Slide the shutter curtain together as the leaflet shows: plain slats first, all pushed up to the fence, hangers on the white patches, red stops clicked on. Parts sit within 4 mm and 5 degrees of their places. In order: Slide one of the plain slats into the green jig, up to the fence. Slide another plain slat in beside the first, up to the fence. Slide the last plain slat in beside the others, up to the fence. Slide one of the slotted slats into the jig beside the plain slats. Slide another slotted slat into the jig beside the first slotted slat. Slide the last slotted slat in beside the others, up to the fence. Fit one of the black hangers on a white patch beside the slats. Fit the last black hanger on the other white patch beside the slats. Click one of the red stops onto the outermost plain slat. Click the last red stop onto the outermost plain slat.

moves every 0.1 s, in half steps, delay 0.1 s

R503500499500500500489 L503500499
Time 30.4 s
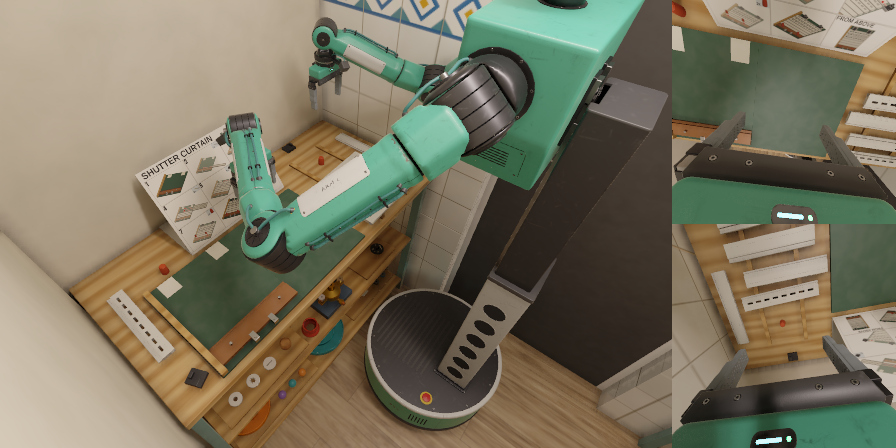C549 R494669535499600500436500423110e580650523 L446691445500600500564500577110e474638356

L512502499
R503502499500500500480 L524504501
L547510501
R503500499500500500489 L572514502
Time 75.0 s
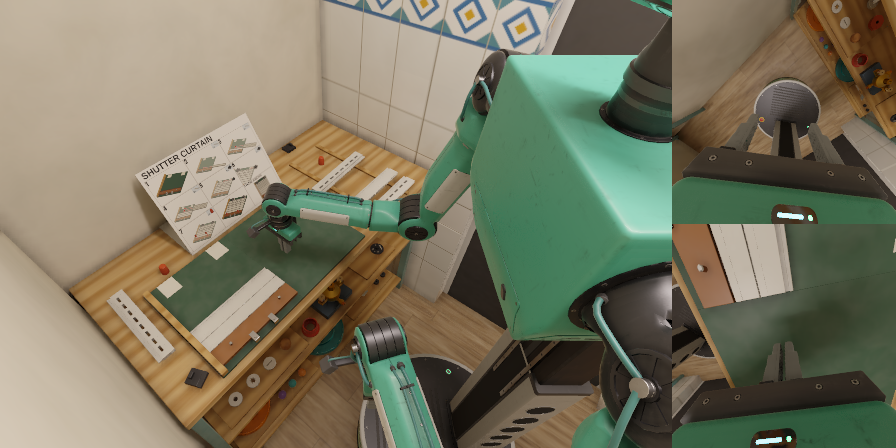C549 R465731426500600500423500564005e557679410 L521707315500600500501500600074e549667227

R578486581
R577490578498500499531
R577494578e561494544
R580496582501500498522
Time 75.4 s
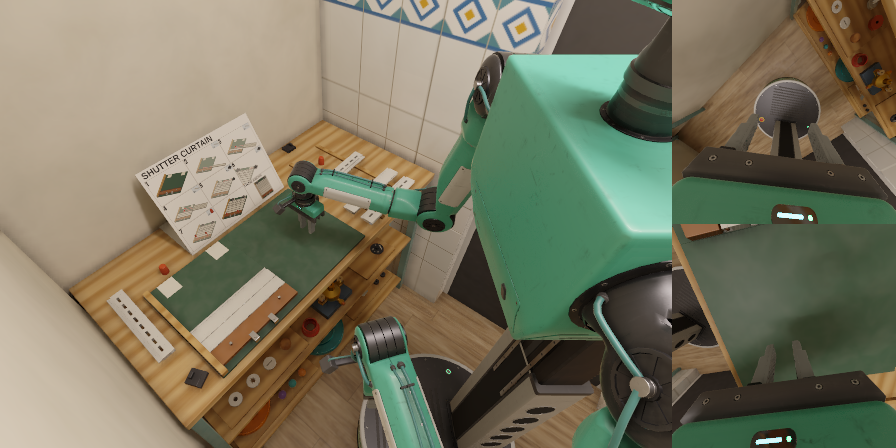C549 R481727444500600500423500564035e571680418 L521707315500600500501500600074e549667227

R580500582
R577504578500500500511
R576508580
R577510578
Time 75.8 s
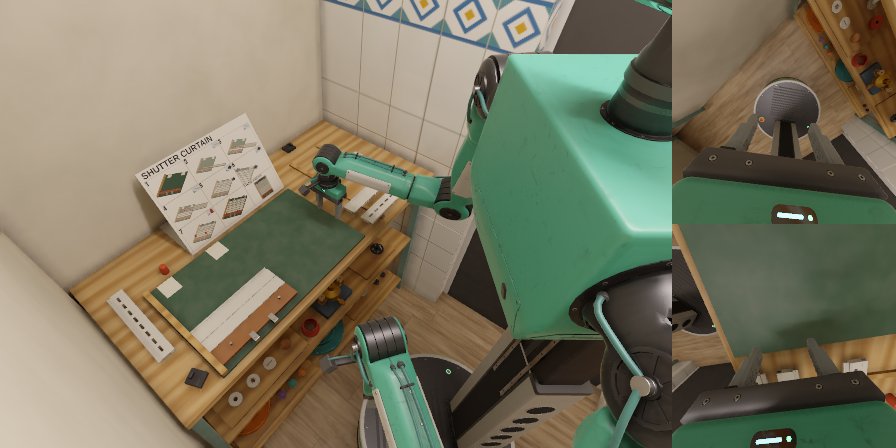C549 R499726462500600500423500564067e584678427 L521707315500600500501500600074e549667227

R577514578
R574518575e549480531
R568518570
R559516561
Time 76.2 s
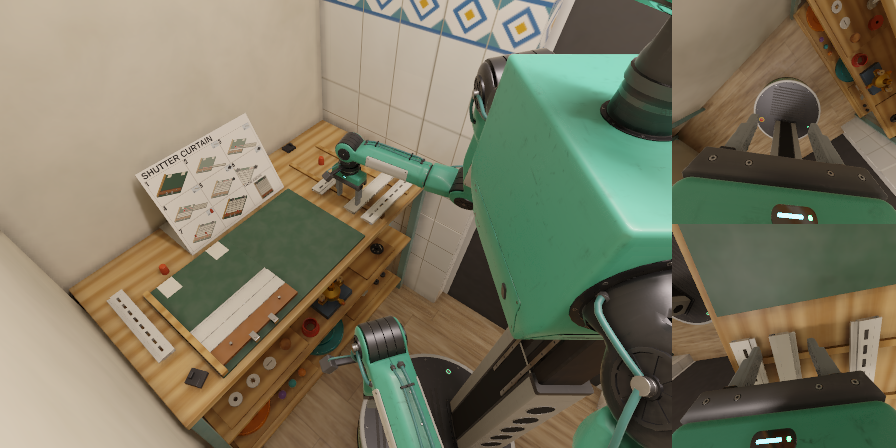C549 R515729479500600500423500564067e596674433 L521707315500600500501500600074e549667227

R540510540
R526508524
R513504511
hold
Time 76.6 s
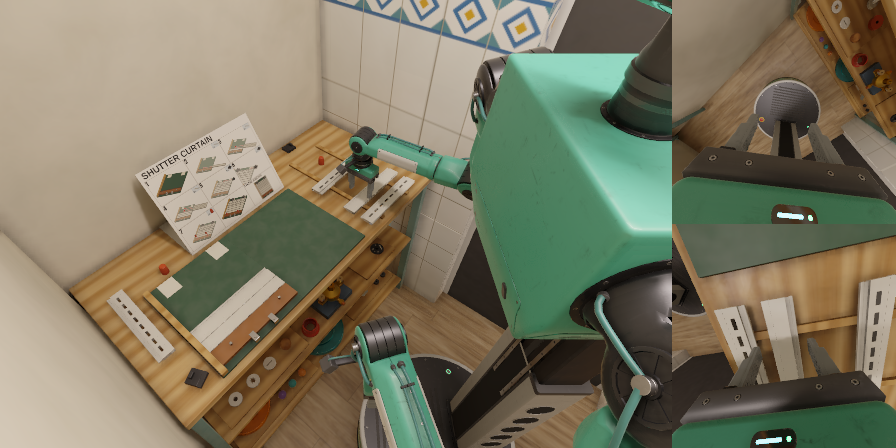C549 R525732489500600500423500564067e601671437 L521707315500600500501500600074e549667227

hold
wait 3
R499502497
hold
hold
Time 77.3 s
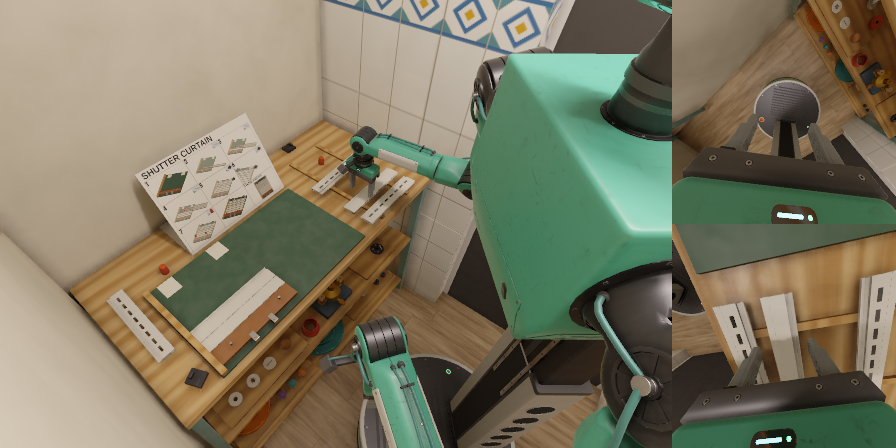C549 R525732490501600500423500564067e601671437 L521707315500600500501500600074e549667227

R503500499
hold
R503504499
R501508498
R500516500
R502528501
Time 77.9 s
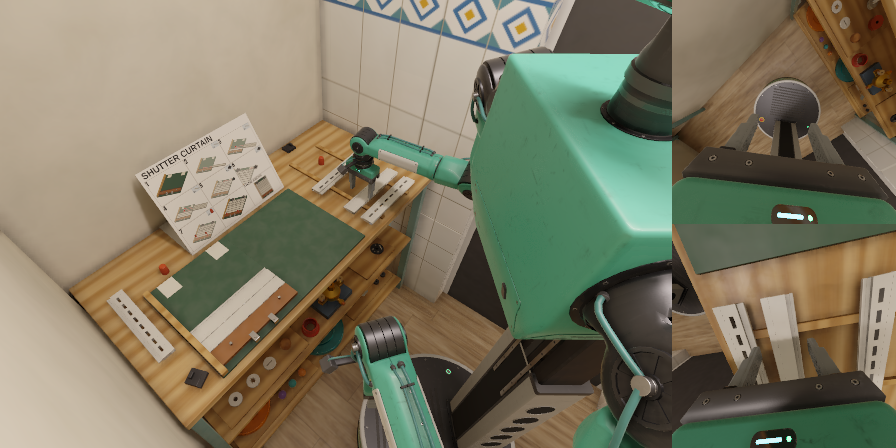C549 R525733489501600500423500564067e601672436 L521707315500600500501500600074e549667227

R503534499
R501534498
R500528500
R502522501499500502500
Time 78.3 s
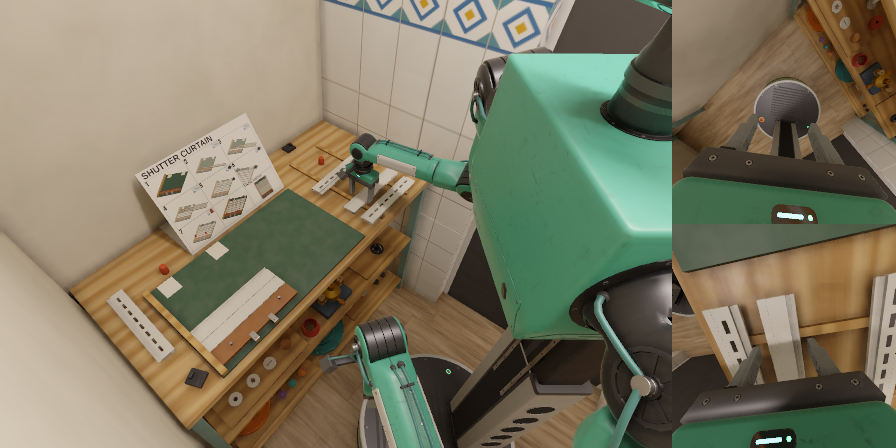C549 R525739490501600500423501564067e599672435 L521707315500600500501500600074e549667227

R503516499
R503510499
hold
hold
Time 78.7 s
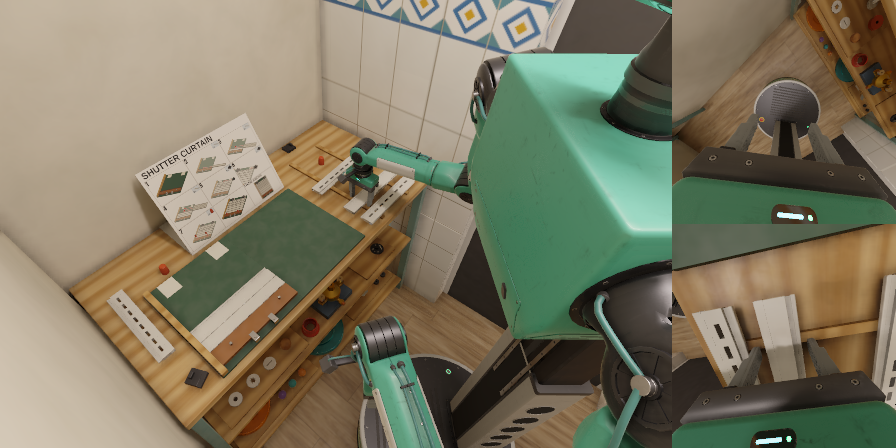C549 R525743490500600499423500564067e598673435 L521707315500600500501500600074e549667227

hold
R501502498502500501460
R501502498502500501460
R503500499500500500460
R502500501500500500460
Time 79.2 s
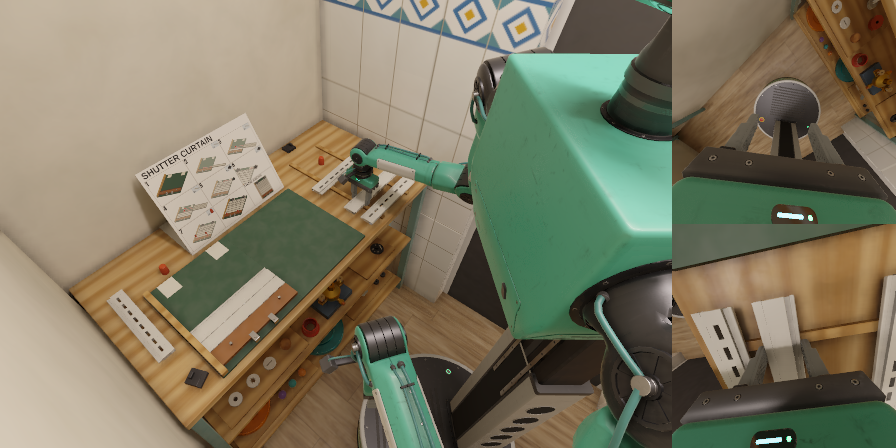C549 R525743489500600500423500564049e599673435 L521707315500600500501500600074e549667227

R500500500500500500490
R500500500500500500490
R501498498500500500490
R503492499
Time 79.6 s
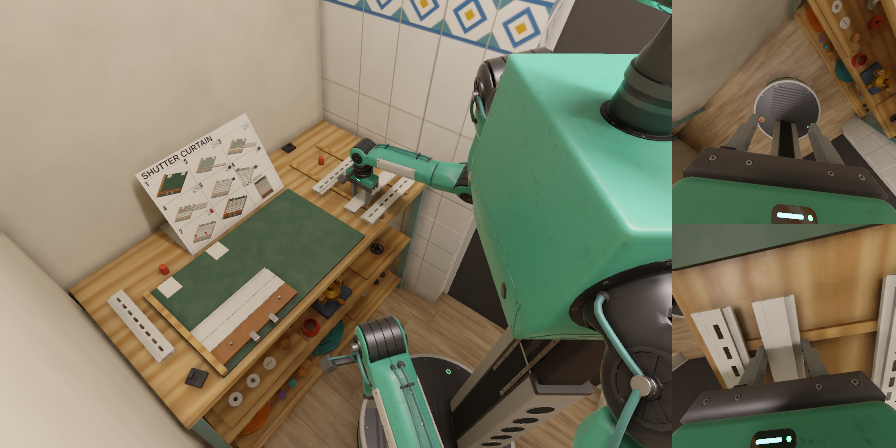C549 R525743490500600500423500564049e599673435 L521707315500600500501500600074e549667227

R499480497
R496464496
R485456486
R467454472
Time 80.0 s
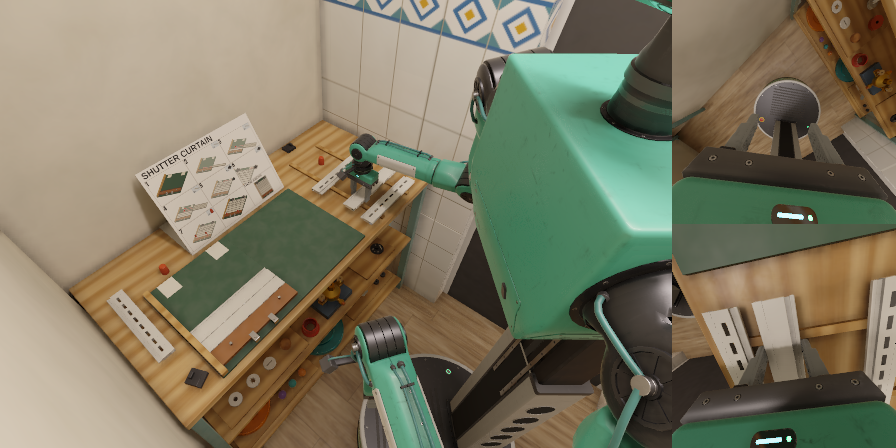C549 R524737489500600500423500564049e599672435 L521707315500600500501500600074e549667227

R448462456e477506497
R433472442501500498500
R421480434
R416488431
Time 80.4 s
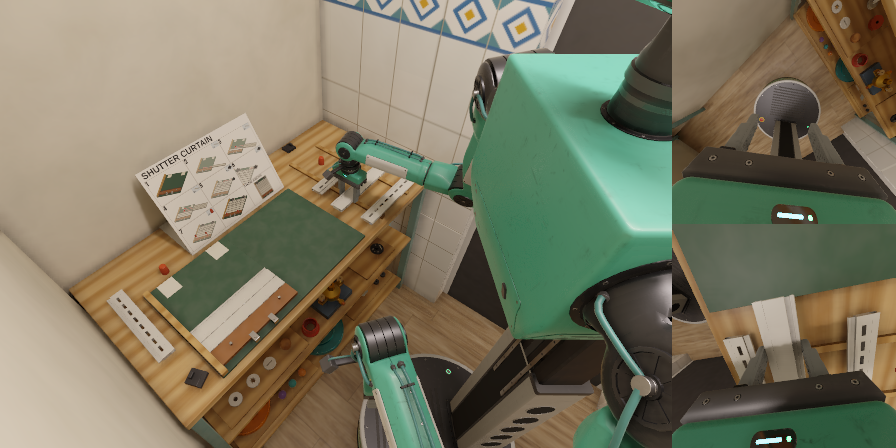C549 R511729478500600500423500564049e594674434 L521707315500600500501500600074e549667227

R415494429
R415498429
R415500429
R417504430
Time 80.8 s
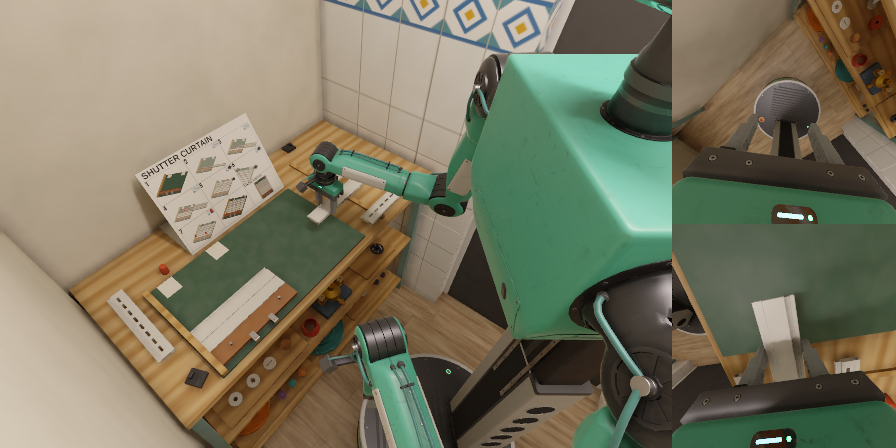C549 R492728463501600500423500564049e580677428 L521707315500600500501500600074e549667227

R417510430e435502474
R418514430
R420518431
R423524435501500503500
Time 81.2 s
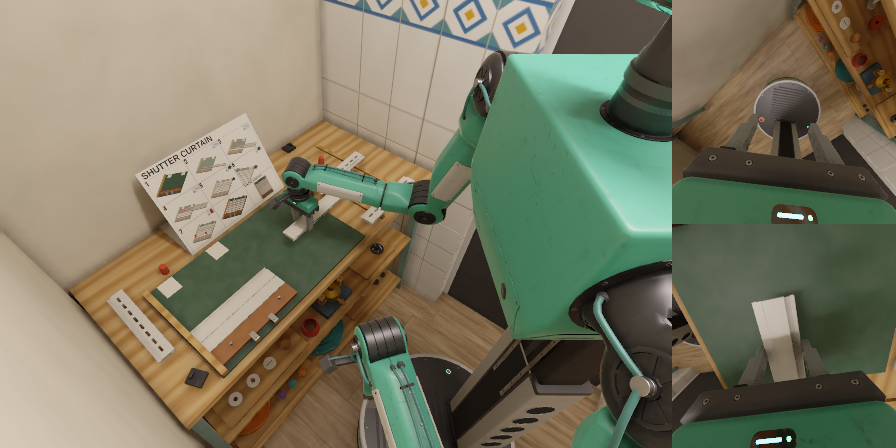C549 R473730447501600500423500564049e564678422 L521707315500600500501500600074e549667227

R432528439
R445532448
R463532462
R477530475
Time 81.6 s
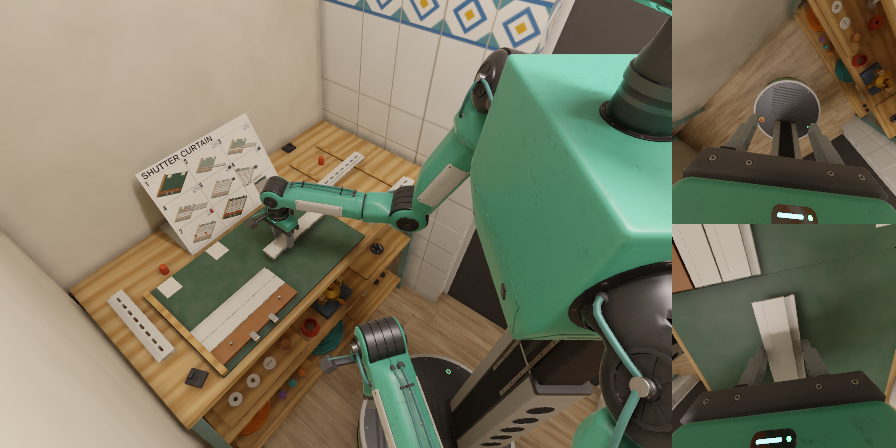C549 R459737435500600500423500564049e551676414 L521707315500600500501500600074e549667227

R489524486
R497516492
R501508498
hold
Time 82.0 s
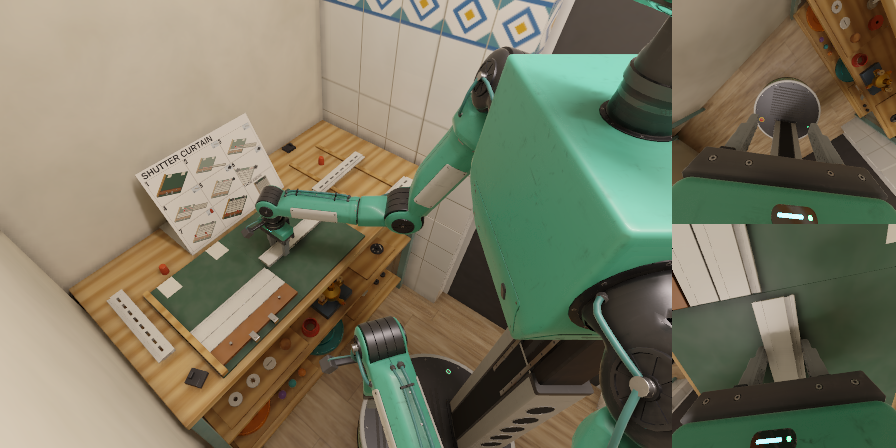C549 R456741432500600500423500564049e547676412 L521707315500600500501500600074e549667227

hold
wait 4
R504500502
hold
hold
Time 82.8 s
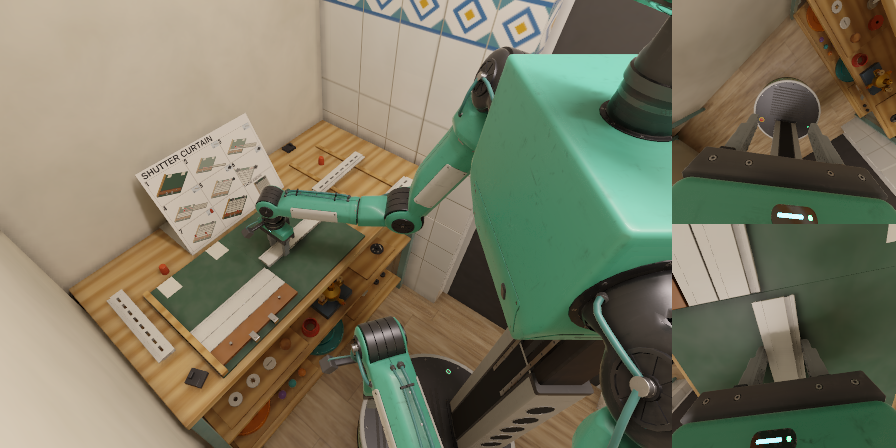C549 R457741432500600500423499564049e547676412 L521707315500600500501500600074e549667227

hold
R500502500
R500508500
R500510500501502498500
R500510500
R499506497
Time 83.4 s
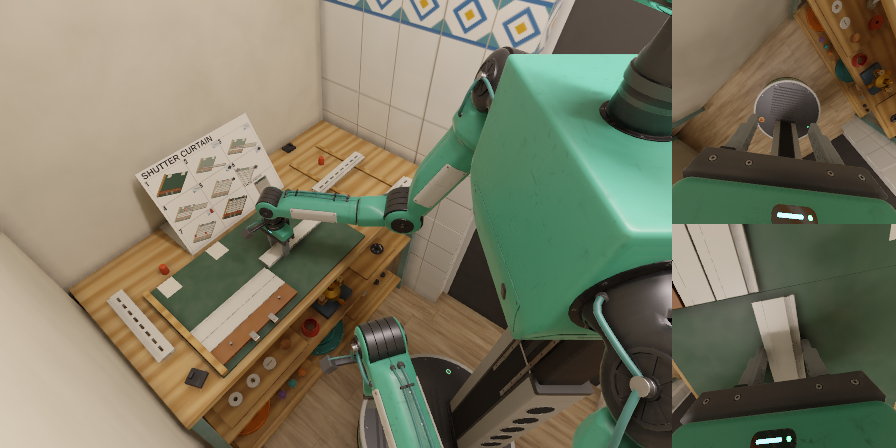C549 R456743432500600501423500564049e546675412 L521707315500600500501500600074e549667227

R498506495
R496504494
R496504494
R495504491
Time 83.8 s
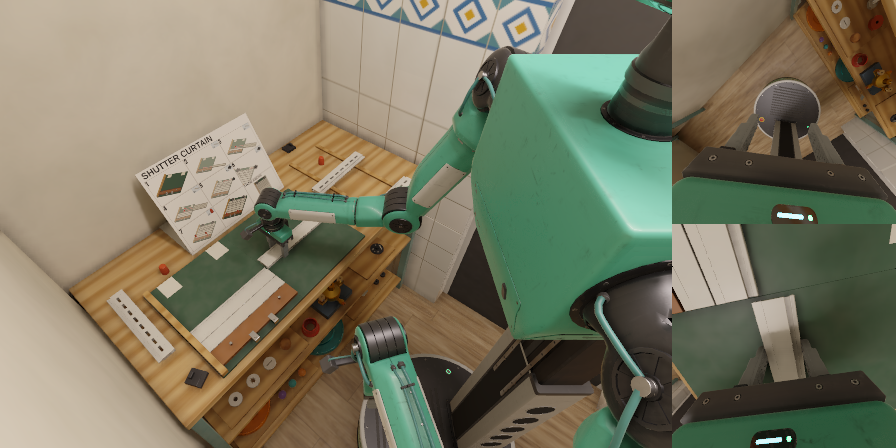C549 R455743432500600500424500565049e545675412 L521707315500600500501500600074e549667227

R494504490
R494504490
R495504488
R496504489
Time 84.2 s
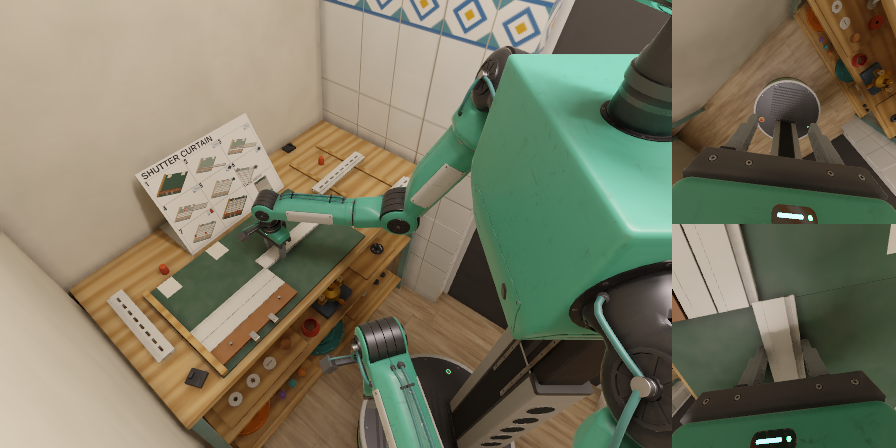C549 R454743430500600500424500565049e544675411 L521707315500600500501500600074e549667227

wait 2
R501504498
hold
R500504496
R497504492
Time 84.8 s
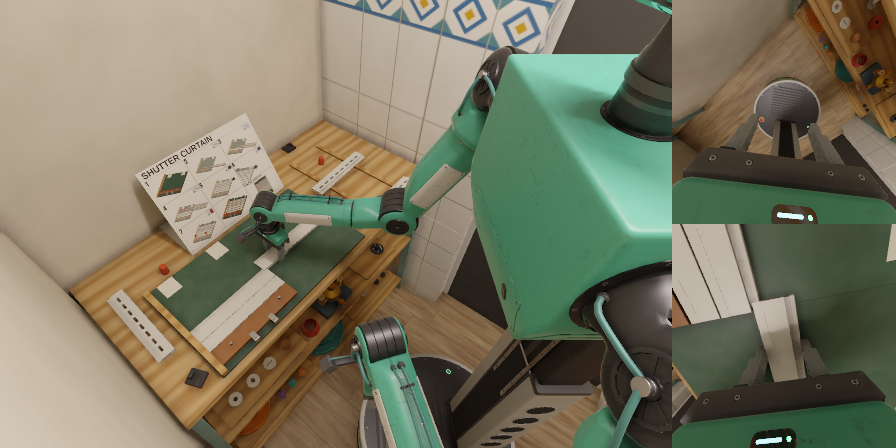C549 R453743429500600501424500565049e543674410 L521707315500600500501500600074e549667227

R490504484
R482504478
R479504474
R480504472
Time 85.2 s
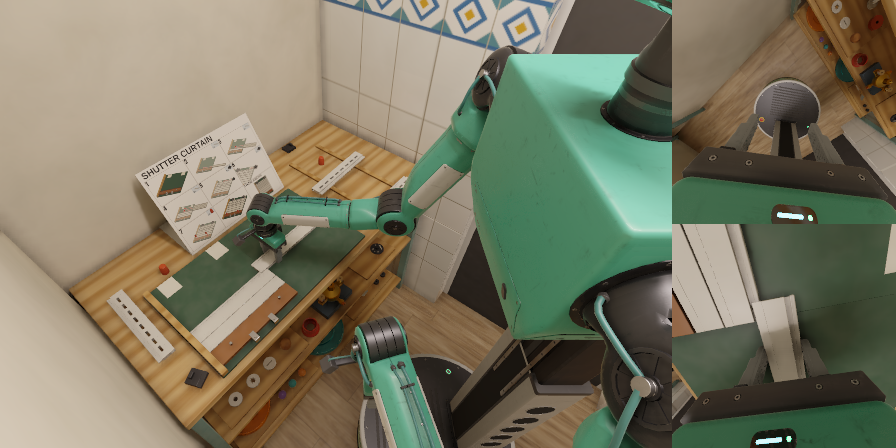C549 R450743426500600500424500565049e540674409 L521707315500600500501500600074e549667227

R483504476
R489504481
R496504489500500500515
R500504496
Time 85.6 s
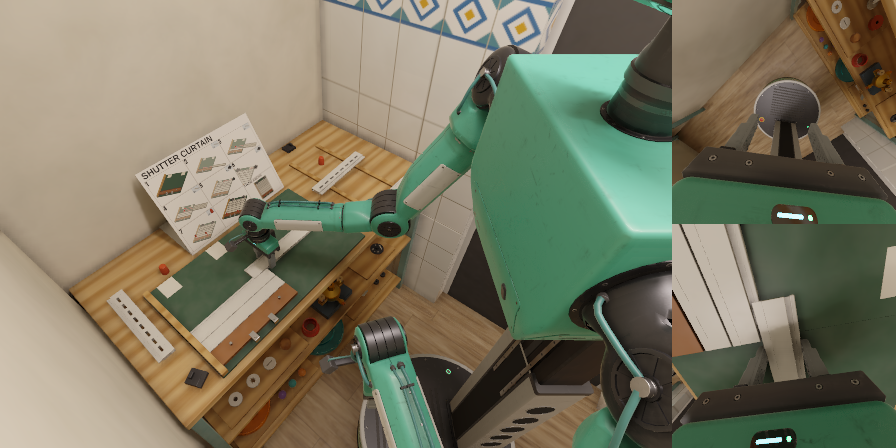C549 R446743421500600501424500565049e537672406 L521707315500600500501500600074e549667227

hold
hold
R501500503
R504494504
R511488514
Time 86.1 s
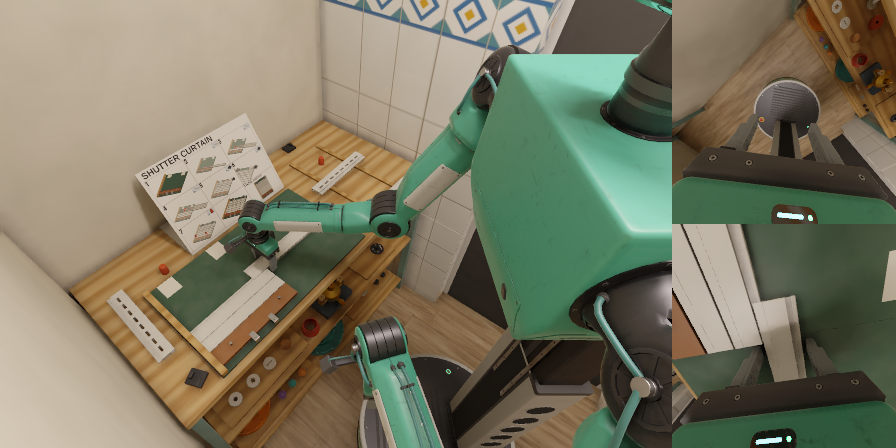C549 R446743420500600501424500565064e537672406 L521707315500600500501500600074e549667227

R523482525
R539482544499498502493
R553486560
R564492574498500499479
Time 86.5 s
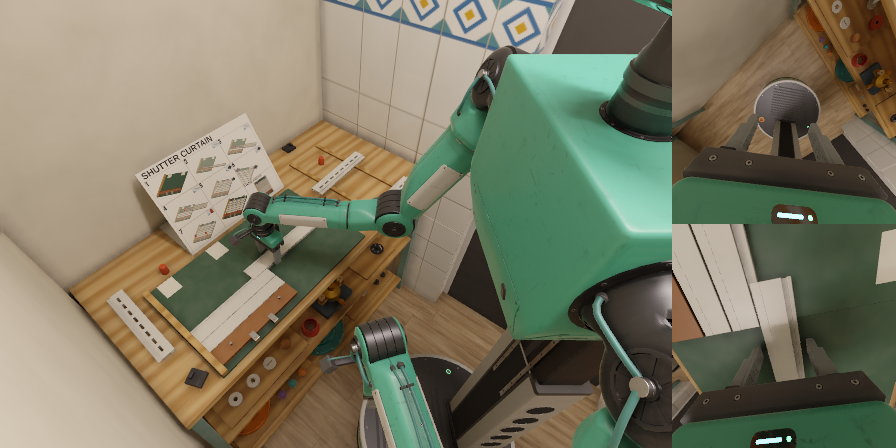C549 R451740426500600500423500564057e542674409 L521707315500600500501500600074e549667227

R571498582
R573500587500498500478e560508550
R576502589e561504553
R576502589500500500491e557502546
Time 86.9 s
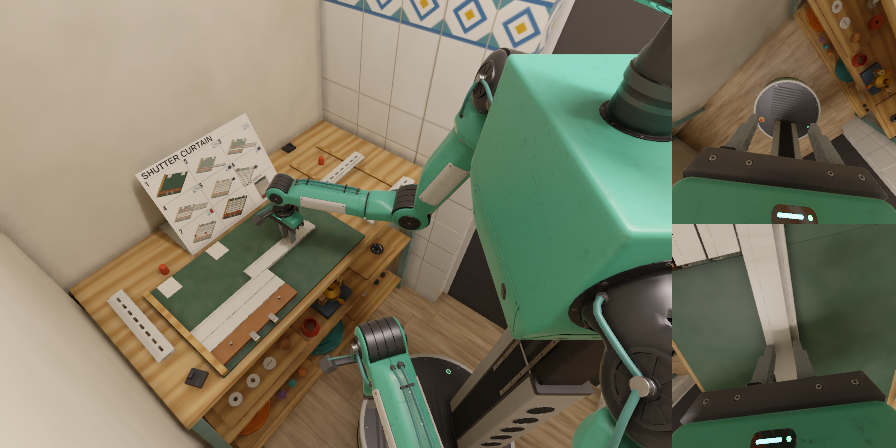C549 R465738444500600500423500564016e554677418 L521707315500600500501500600074e549667227

R575502587e555500543
R569504581
R559508570
R543512548
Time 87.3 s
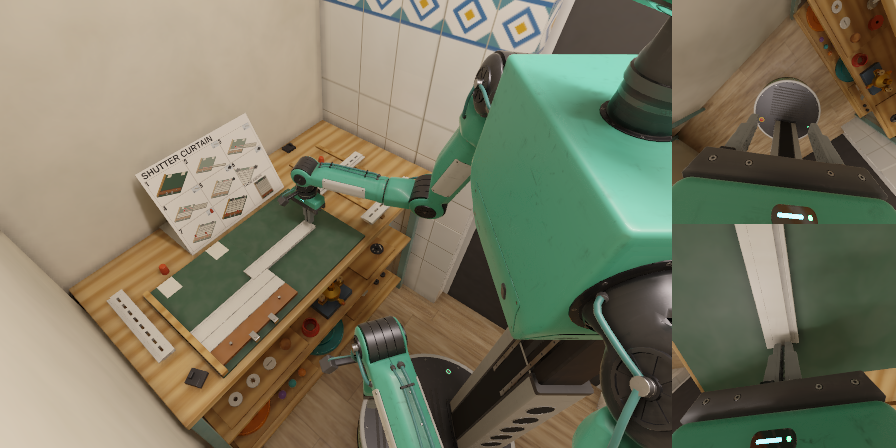C549 R481739463500600500423500564004e567677427 L521707315500600500501500600074e549667227

R523516525
R505516503
R489514486
R474510467
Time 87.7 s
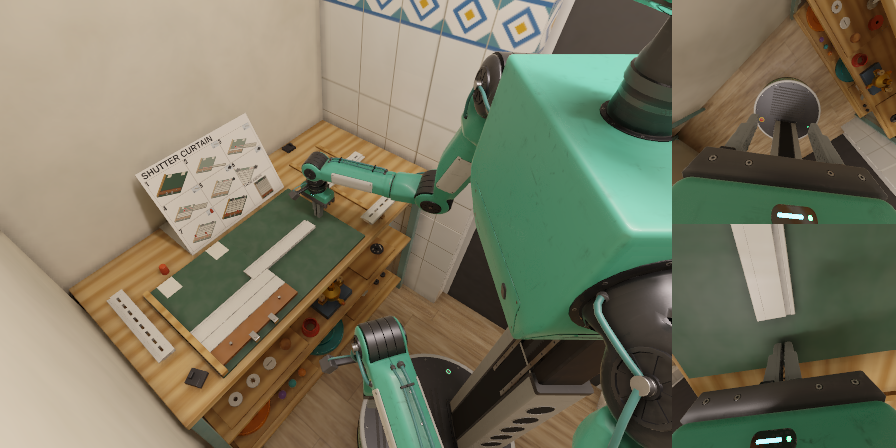C549 R487742470500600500423500564004e570676430 L521707315500600500501500600074e549667227

R463504453
R455502442
R445500430
R438500422
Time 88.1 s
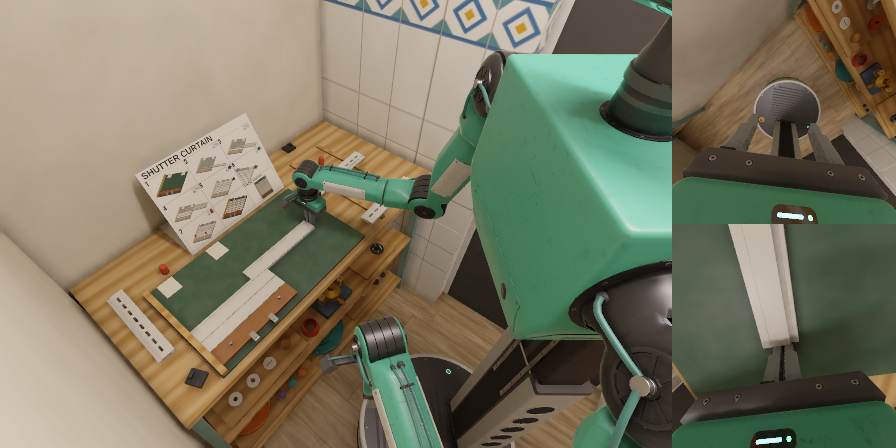C549 R479743460500600500423500564004e564677425 L521707315500600500501500600074e549667227

R433500415
R429502413e443494463
R427500413e440490464
R431500414500500500500e439486461
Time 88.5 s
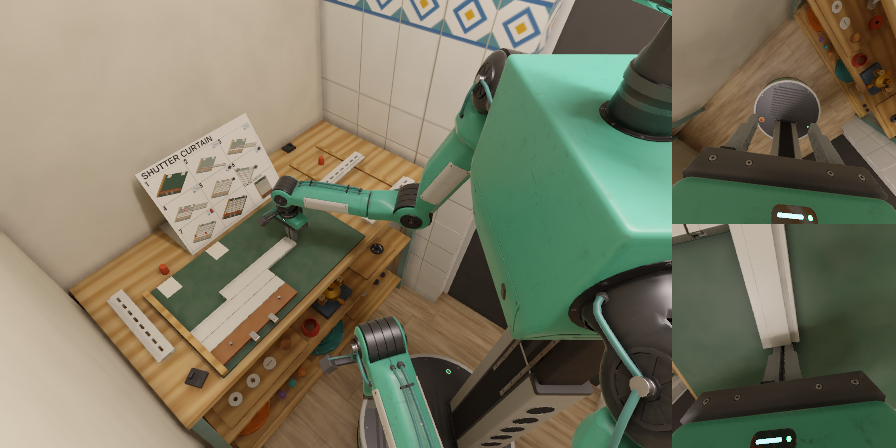C549 R464743442500600500423500564004e552677416 L521707315500600500501500600074e549667228

R438500422
R448500434
R460500446
R473500464
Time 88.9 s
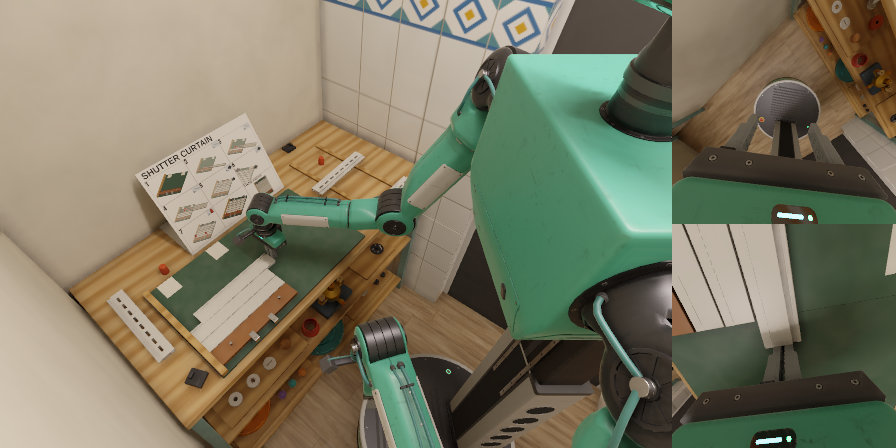C549 R450743425501600500423501564004e540673408 L521707315500600500501500600074e549667227

R484500479
R490500488
R495500493
R500502496
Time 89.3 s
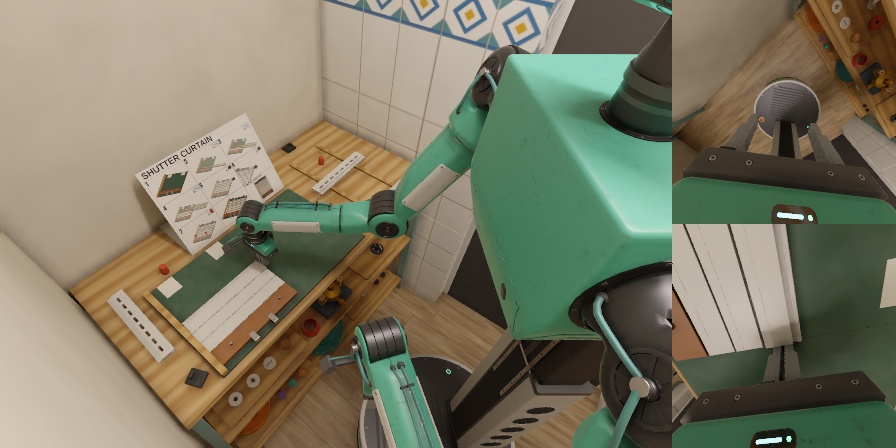C549 R445743419500600500423500564004e535672405 L521707315500600500501500600074e549667227

hold
hold
R502500501
R506496505
R515484514
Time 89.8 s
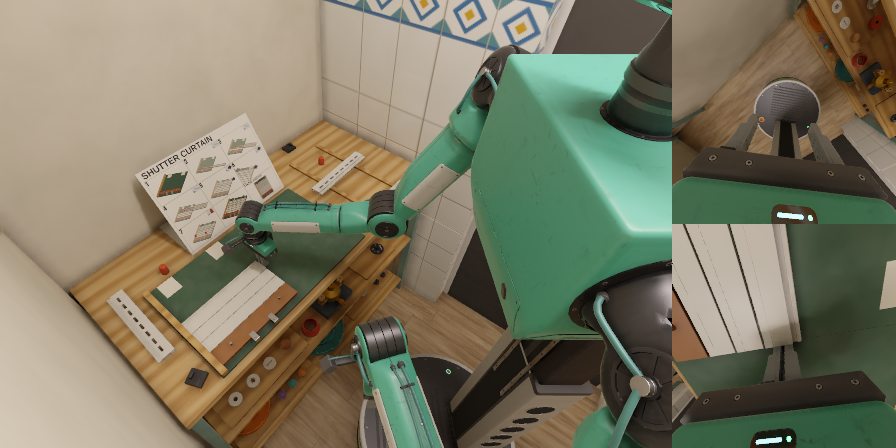C549 R445743419501600500423500564004e535671405 L521707315500600500501500600074e549667227

R523474520
R535462529
R549456536
R565458544
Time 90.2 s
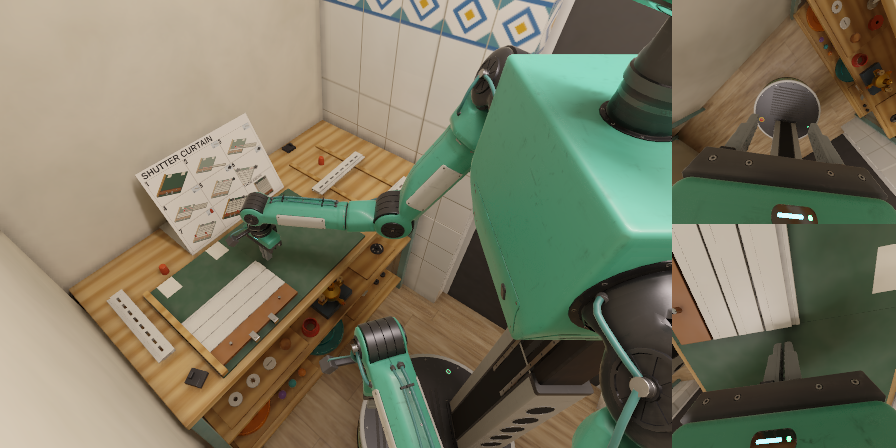C549 R449737423500600500423500564004e541674407 L521707315500600500501500600074e549667227

R581466549500500500504
R591474554e581518534
R599480558501500498513
R600486559
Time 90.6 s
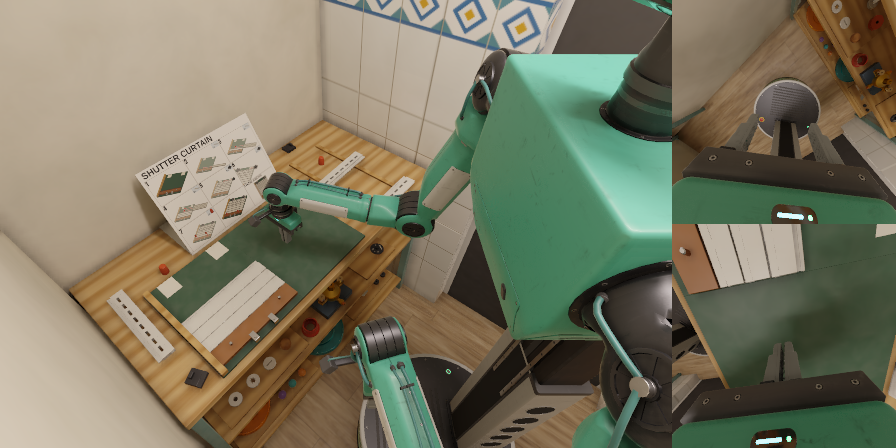C549 R466729434500600500423500564004e557678412 L521707315500600500501500600074e549667227

R601490557498500499534
R602494560
R602498560500500500533e590498527
R603502558e588492526
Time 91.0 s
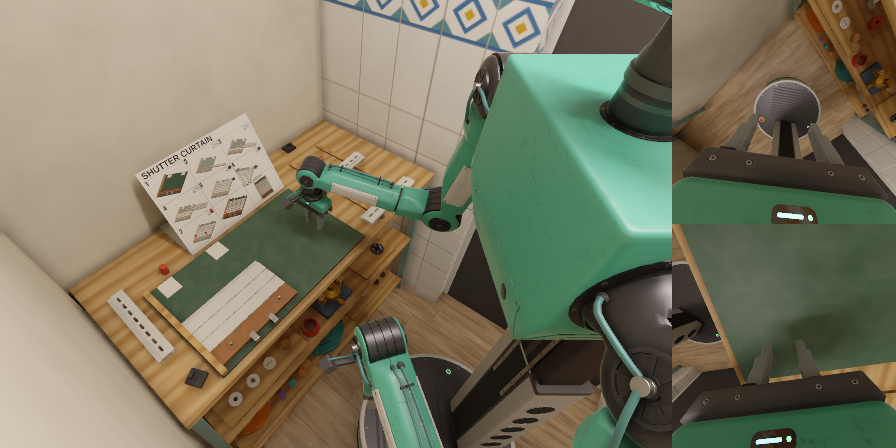C549 R488726447500600500423500564038e576680418 L521707315500600500501500600074e549667227

R603504558501500498510e584488519
R601508557e581486516
R600512559500500500500e580484515
R600516559e577480511
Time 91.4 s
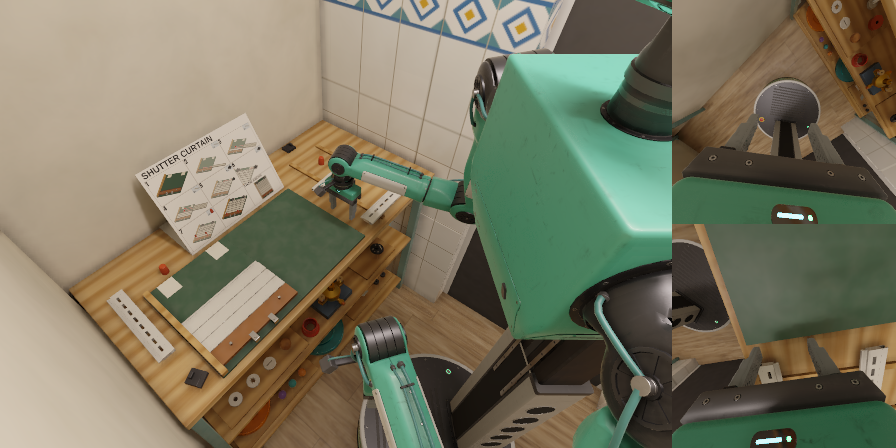C549 R510727460500600500423500564067e595678423 L521707315500600500501500600074e549667227

R599520556e572478509
R590518549e562478506
R575516542e548482506
R554512531
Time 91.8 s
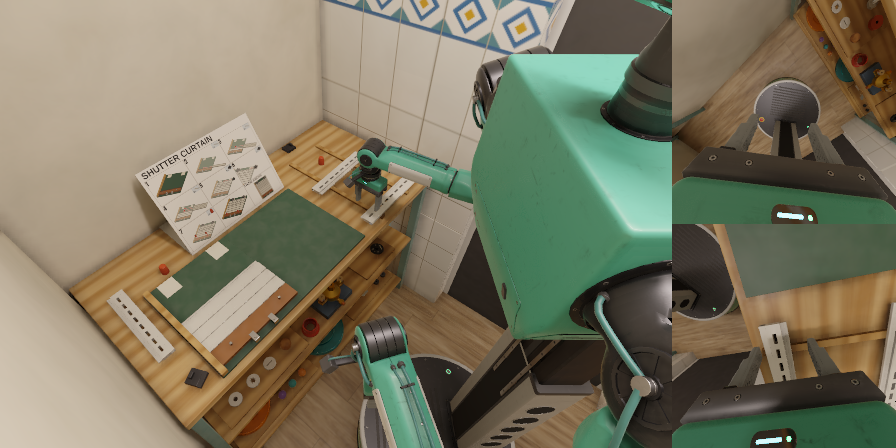C549 R531730472500600500423500564067e611673425 L521707315500600500501500600074e549667227

R533508519
R516504508
hold
hold
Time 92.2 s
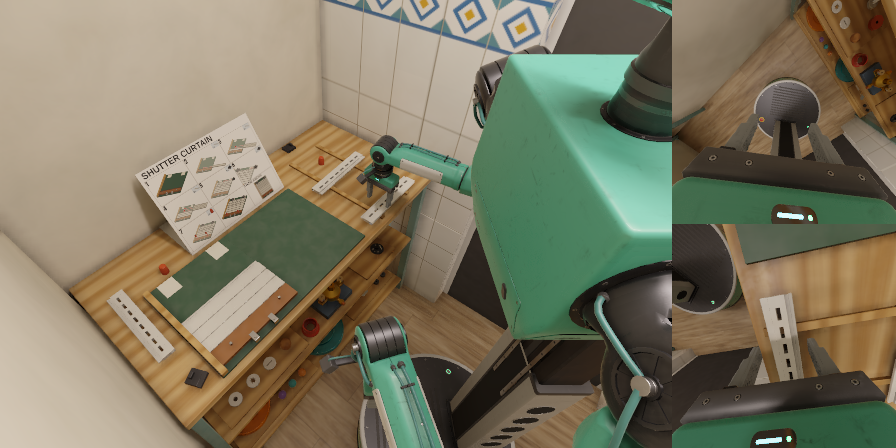C549 R540732477500600500423500564067e616671425 L521707315500600500501500600074e549667227

R500502500
hold
R500506500
R501514498
R501524498
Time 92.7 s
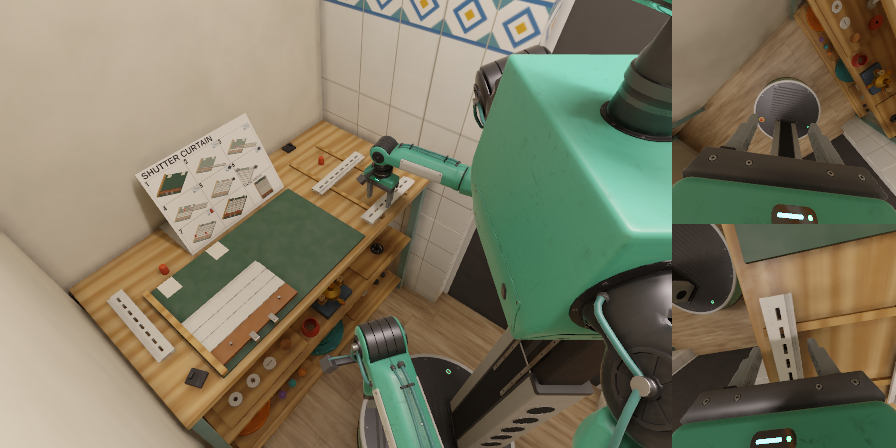C549 R540733478500600500423500564067e616671425 L521707315500600500501500600074e549667227

R501530498
R501534498
R501534498
R501528498
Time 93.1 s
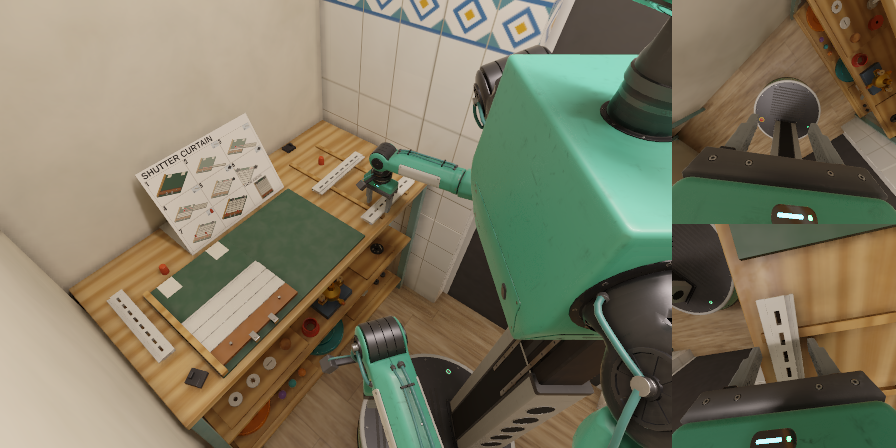C549 R540739477500600500423500564067e615672424 L521707315500600500501500600074e549667227

R503520499
R502512501
R502508501
hold
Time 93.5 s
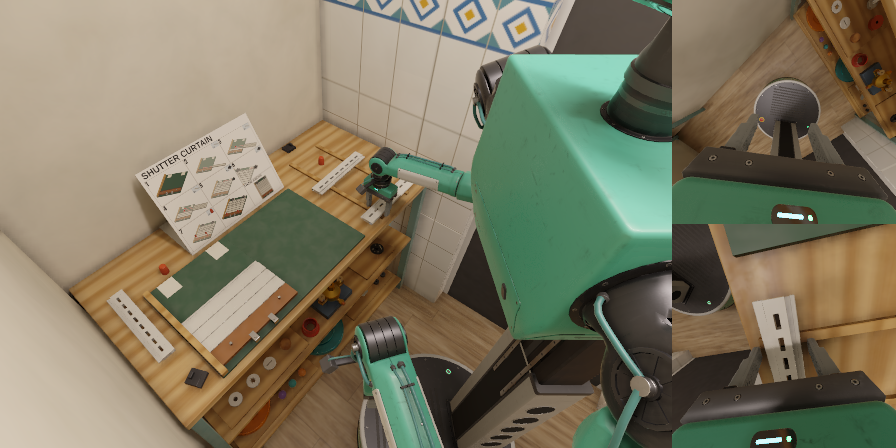C549 R540743477500600500423500564067e614672424 L521707315500600500501500600074e549667227

hold
hold
R501502498500500500460
R501502498500500500460
R501500498500500500460
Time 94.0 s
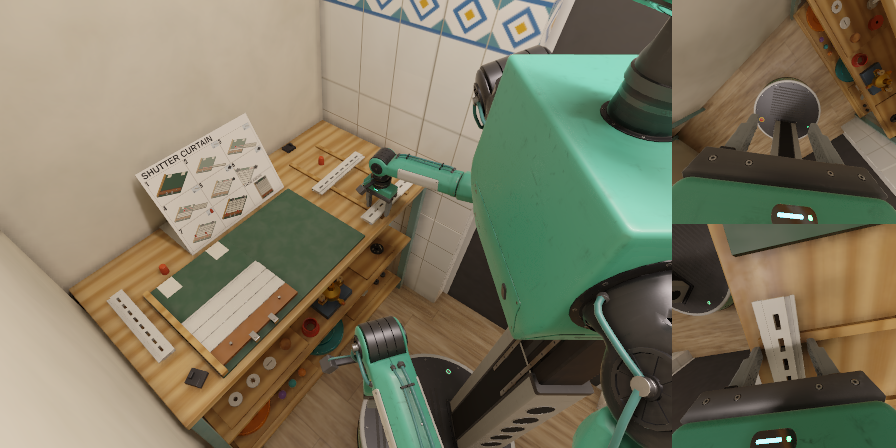C549 R540743477500600500423500564055e614673424 L521707315500600500501500600074e549667227

R500500500500500500460
R502500501500500500490
R502500501500500500490
R503498499500500500490
R501492498
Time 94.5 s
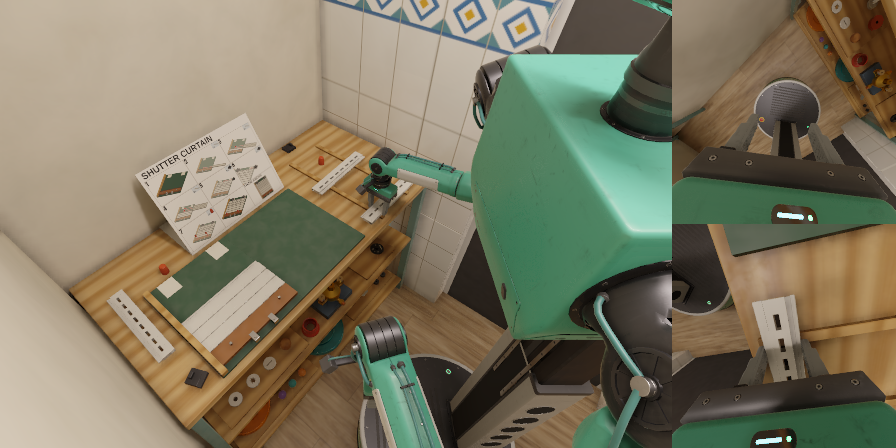C549 R540743477500600500423500564049e614672424 L521707315500600500501500600074e549667227

R499480497
R497466496
R484458492
R464454487e486502511
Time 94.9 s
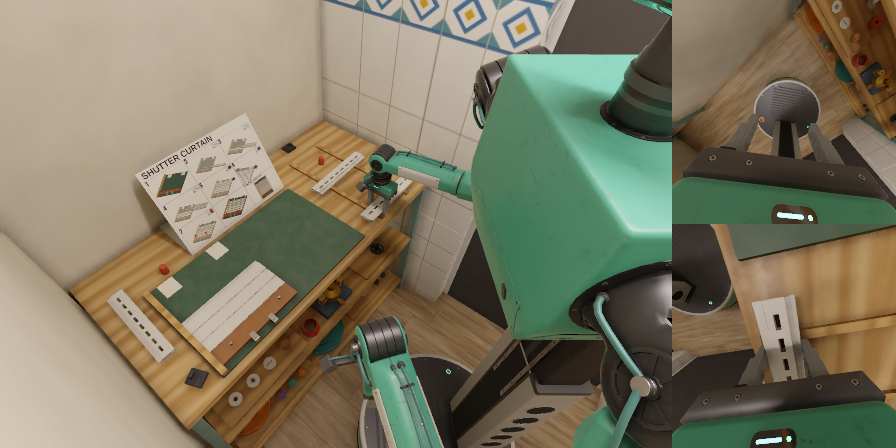C549 R539738477500600500423500564049e614672424 L521707315500600500501500600074e549667227

R442460478e467508513
R419470469e445514508
R404480464e428518505
R401484462e423518502
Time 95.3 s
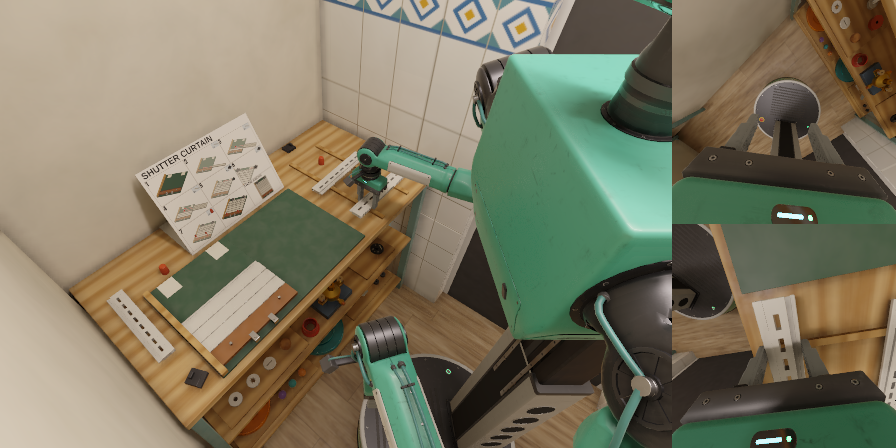C549 R527730472500600500423500564049e607674426 L521707315500600500501500600074e549667227

R401488460e420516498
R400492459e417514497
R400498459e414510493
R398500458499500502500e412506492
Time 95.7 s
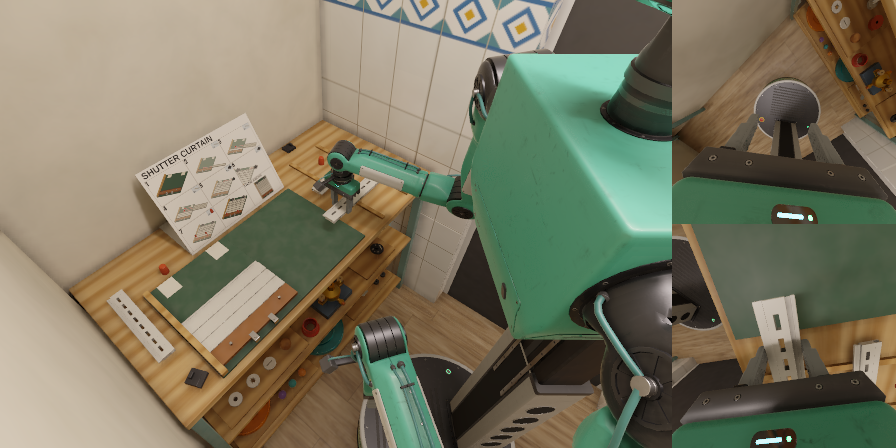C549 R504727464501600500423501564049e589677426 L521707315500600500501500600074e549667227

R397504460
R399508461
R401510462
R400514459
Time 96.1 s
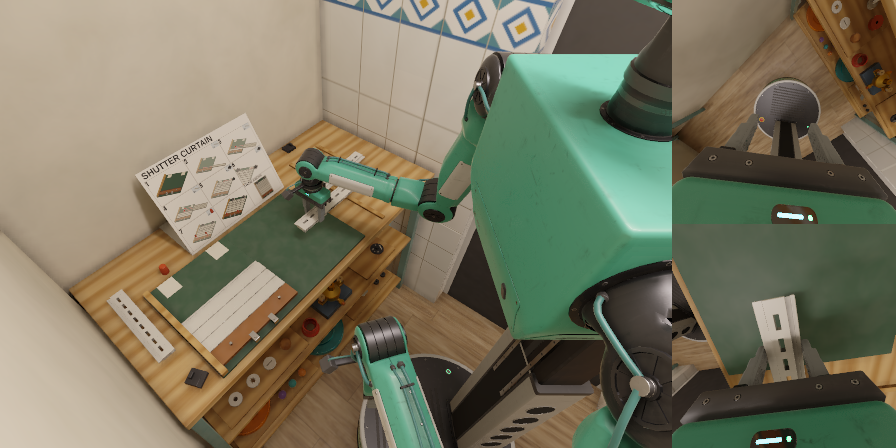C549 R482728455500600499423501564049e569678424 L521707315500600500501500600074e549667227

R402520458
R410524462
R422526464
R439530465
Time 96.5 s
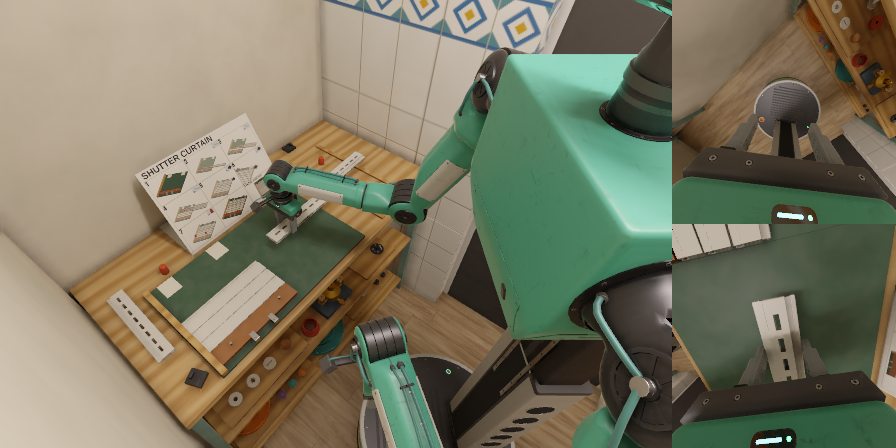C549 R460732446500600499423501564049e549675419 L521707315500600500501500600074e549667227

R459532471
R476530477
R487524485
R496514494502502501500
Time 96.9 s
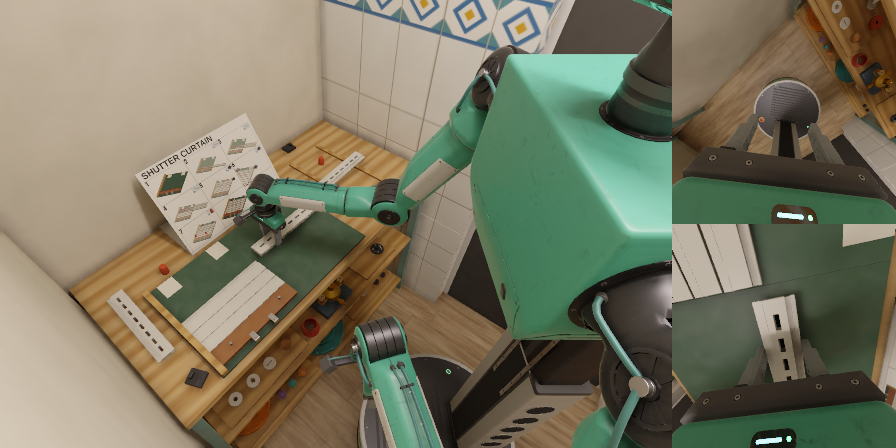C549 R449739440500600499423501564049e538671416 L521707315500600500501500600074e549667227

R501506498
R503502499
hold
hold
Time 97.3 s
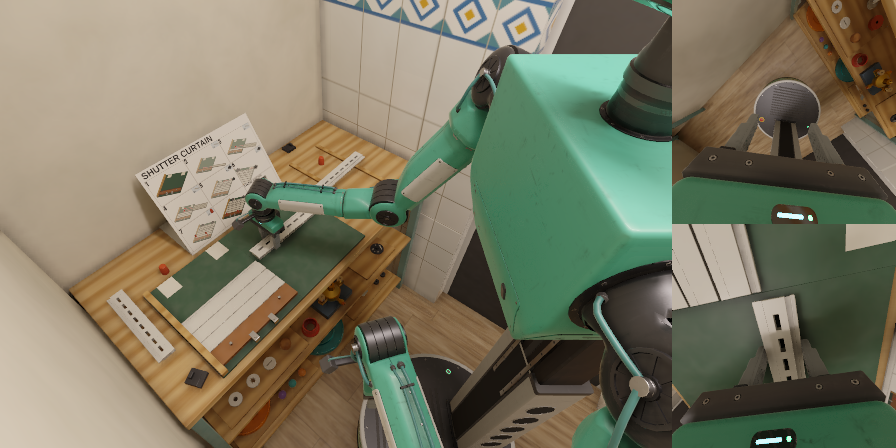C549 R449741439500600500424500564049e538671415 L521707315500600500501500600074e549667227

R502506501500498500500
R499514502
R499514502
R500510500
